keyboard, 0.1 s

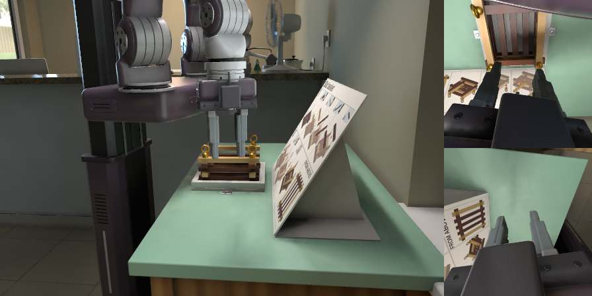R 6 164 631, 1 100 -1, -99 0 -16, 36. L 39 147 979, 0 100 0, 34 0 94, 50. Base. Camera 338, -1 25 97, 100 2 0

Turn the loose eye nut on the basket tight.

esc
